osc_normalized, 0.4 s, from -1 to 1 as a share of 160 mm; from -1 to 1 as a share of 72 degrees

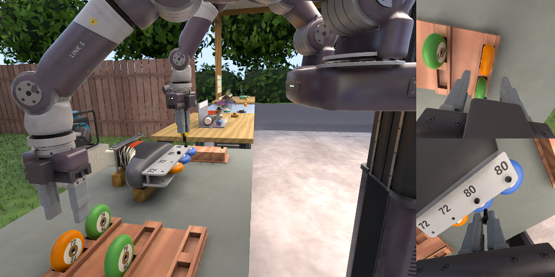R 476 -61 194, -1 -1 -100, -40 -92 1, 12. L 575 342 117, 0 0 -100, 100 2 0, 52. Base. Camera 226 653 353, 22 -94 -25, -98 -22 -2

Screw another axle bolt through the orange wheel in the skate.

[0.054, 0.461, -0.048, 0.000, 0.003, 0.443, 0.99, 0.000, 0.002, -0.001, 0.000, 0.000, 0.000, -0.11, 0.000, 0.000, 0.000]
